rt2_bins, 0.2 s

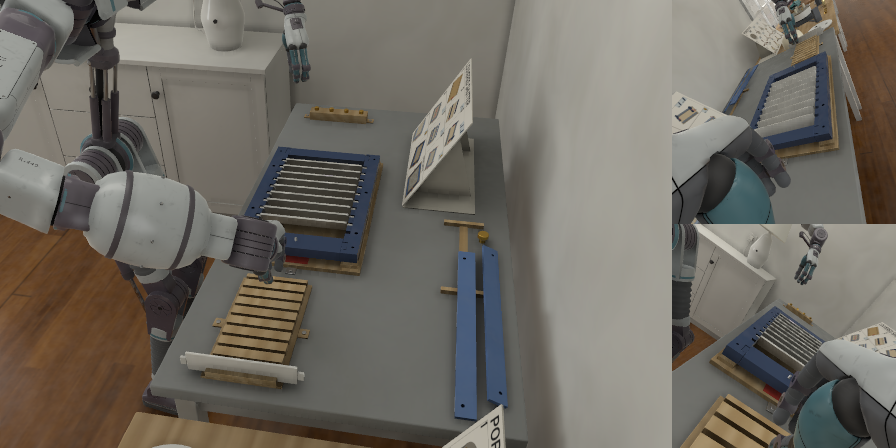R 466 -395 908, 2 20 -98, -1 98 20, 12, tips 21 41 153, 29 74 155, 6 75 154. L 342 432 993, 1 0 -100, -46 89 0, 50, tips 22 -23 153, 29 -93 155, 6 -93 154. Base. Camera 757 -1329 1736, -13 80 -59, 99 16 0

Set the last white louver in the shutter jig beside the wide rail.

0 126 84 128 107 129 126 228 128 128 128 128 129 128 128 128 128 128 128 128 128 128 128 148 128 128 128 128 128 128 128 128 128 128 128 128
